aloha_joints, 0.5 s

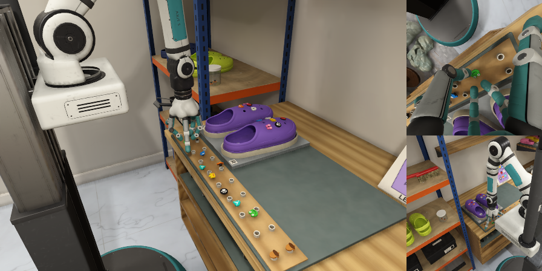R joints -11 35 140 -1 5 13, 365 58 54, 0 0 -100, 100 -2 0, 28, tips 0 -22 147, 112 -36 130, 13 18 146, -13 18 147, -111 -36 131. Torso joints 824. Base. Camera 84 -767 541, 34 80 -49, 91 -41 -5
[-0.187, 0.619, 2.437, -0.020, 0.085, 0.223, 0.18, 0.000, -0.022, 0.147, 0.112, -0.036, 0.130, 0.013, 0.018, 0.146, -0.013, 0.018, 0.147, -0.111, -0.036, 0.131, 0.824, 0.000, 0.000, 0.000]

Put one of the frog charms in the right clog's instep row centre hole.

[-0.200, 0.688, 2.411, -0.036, 0.043, 0.252, 0.18, 0.000, -0.023, 0.147, 0.113, -0.036, 0.129, 0.013, 0.018, 0.146, -0.014, 0.018, 0.147, -0.113, -0.037, 0.129, 0.824, 0.000, 0.000, 0.000]
